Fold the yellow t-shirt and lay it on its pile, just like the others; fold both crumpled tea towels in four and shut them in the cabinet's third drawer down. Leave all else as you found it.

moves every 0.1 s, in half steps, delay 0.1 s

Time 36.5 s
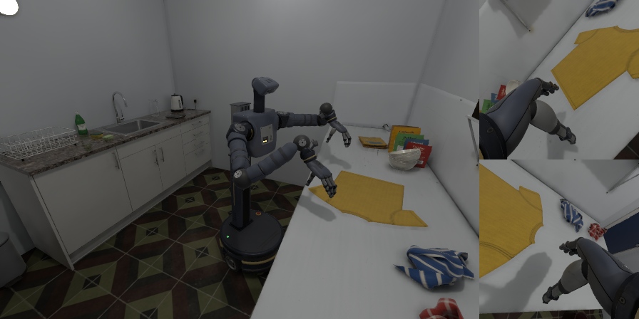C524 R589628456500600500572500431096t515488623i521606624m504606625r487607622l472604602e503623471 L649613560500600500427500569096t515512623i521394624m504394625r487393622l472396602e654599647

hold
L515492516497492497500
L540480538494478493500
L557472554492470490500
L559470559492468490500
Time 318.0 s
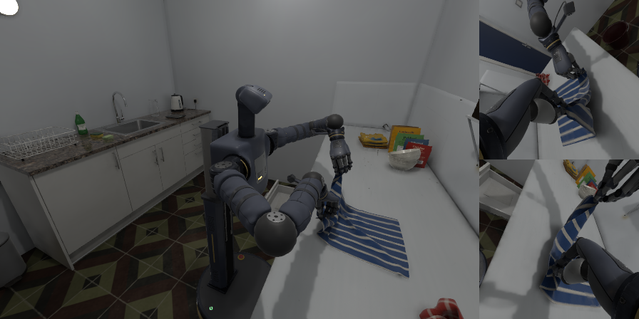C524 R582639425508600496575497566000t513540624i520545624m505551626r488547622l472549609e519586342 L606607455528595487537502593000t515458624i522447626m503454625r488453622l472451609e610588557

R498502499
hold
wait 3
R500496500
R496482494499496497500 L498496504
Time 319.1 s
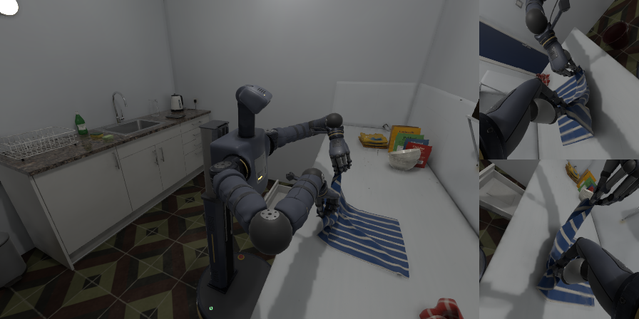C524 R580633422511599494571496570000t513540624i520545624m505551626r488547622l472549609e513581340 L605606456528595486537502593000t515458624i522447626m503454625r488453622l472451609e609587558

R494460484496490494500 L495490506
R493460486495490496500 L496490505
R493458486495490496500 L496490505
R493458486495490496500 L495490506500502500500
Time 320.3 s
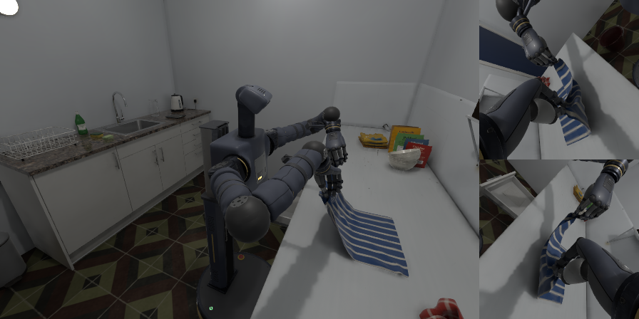C524 R577605413524596487553498585000t513540624i520545624m505551626r488547622l472549609e502572339 L602599460527595486540502592000t515458624i522447626m503454625r488453622l472451609e608585559

R500460491495492496500 L496492505
R500474496 L497494503
hold
hold
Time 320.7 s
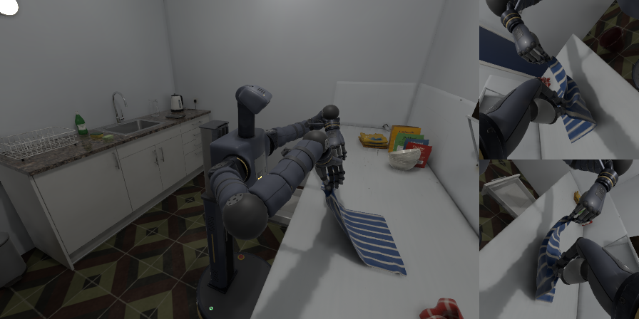C524 R577598412527595487549498587000t513540624i520545624m505551626r488547622l472549609e502571339 L601598461527595486540502592000t515458624i522447626m503454625r488453622l472451609e608585559

hold
hold
R500500500500498500500
hold
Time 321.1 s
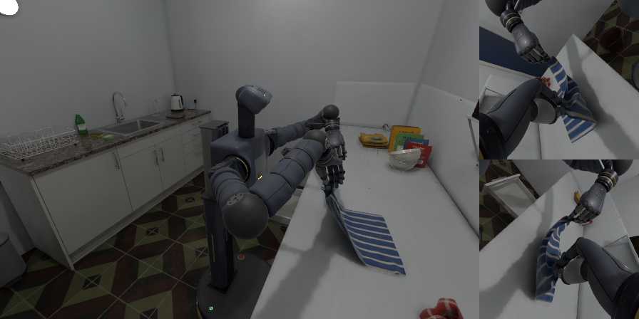C524 R577598412527595487549498587000t513540624i520545624m505551626r488547622l472549609e502571339 L601598460527595487540502592000t515458624i522447626m503454625r488453622l472451609e608585559

hold
hold
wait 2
R499476497 L502474501501502498500
R501452494 L505446502
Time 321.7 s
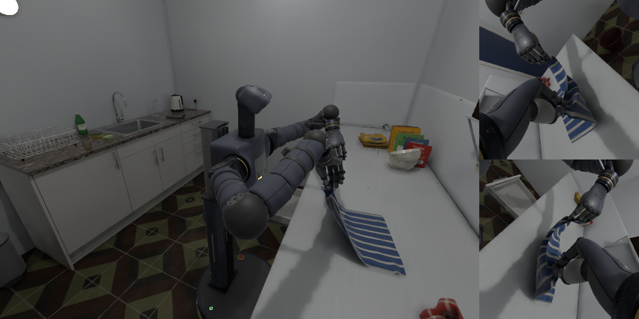C524 R577598412527595487549498587000t513540624i520545624m505551626r488547622l472549609e502571339 L601598461527595487540501592000t515458624i522447626m503454625r488453622l472451609e608584558

R501440492e501474507 L505434502
R501442494e500472509 L505436502
R501440494498498499500 L506438505500502500500
R501442494 L506438505
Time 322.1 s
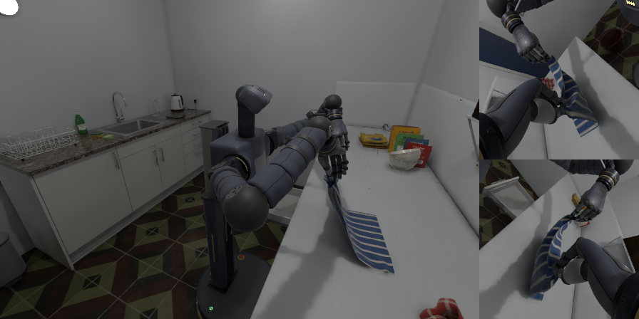C524 R577585410527595487548498587000t513540624i520545624m505551626r488547622l472549609e503565341 L602584461528595486541501591000t515458624i522447626m503454625r488453622l472451609e610578554

R503442493 L507438503
R501444492 L505438502e500464480
R500448496 L504446502
R498454499 L499454502
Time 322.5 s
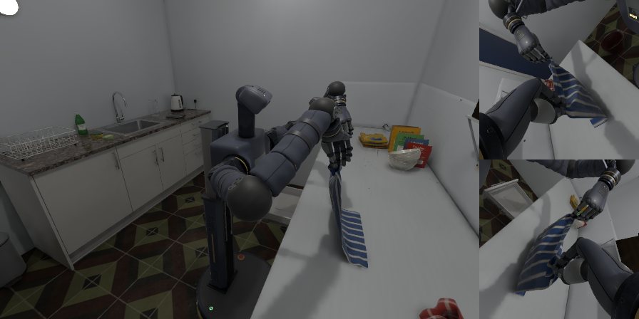C524 R577574409528595486548499588000t513540624i520545624m505551626r488547622l472549609e504562343 L604572462528595486541501591000t515458624i522447626m503454625r488453622l472451609e610573551

R497458501 L499456502
R497458501 L499456502
R497460501e503476512 L497458501
R497460501 L497458501
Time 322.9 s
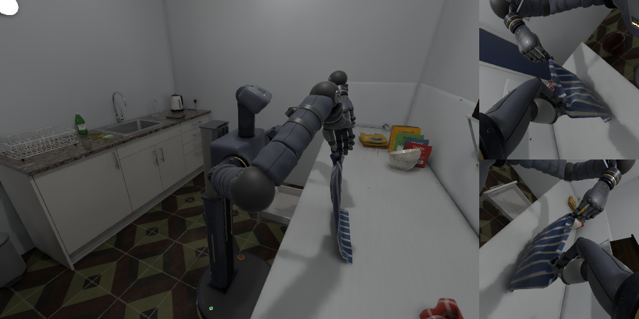C524 R577565409528595486548499588000t513540624i520545624m505551626r488547622l472549609e506558345 L604562462528595486541501591000t515458624i522447626m503454625r488453622l472451609e610568548

R496458498 L498456504
R498458499 L499456502
R498458499 L499458502
R497458501 L499458502
